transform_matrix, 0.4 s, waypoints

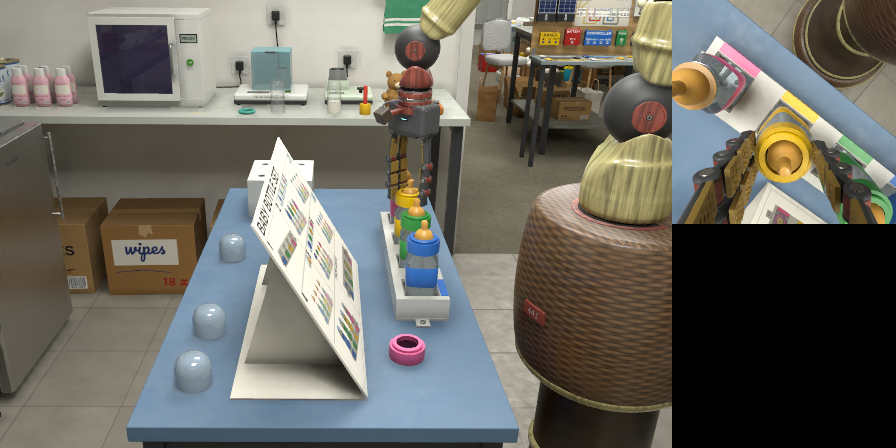R 366 -214 143, 0 0 -100, -35 94 0, 54. Base. Camera 924 867 578, -32 -86 -39, -94 35 1
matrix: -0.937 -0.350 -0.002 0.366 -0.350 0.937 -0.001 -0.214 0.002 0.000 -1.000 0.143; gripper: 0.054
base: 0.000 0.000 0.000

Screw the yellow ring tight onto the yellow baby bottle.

matrix: -0.989 0.149 0.000 0.366 0.149 0.989 0.001 -0.214 0.000 0.001 -1.000 0.141; gripper: 0.067
base: 0.001 0.001 0.000
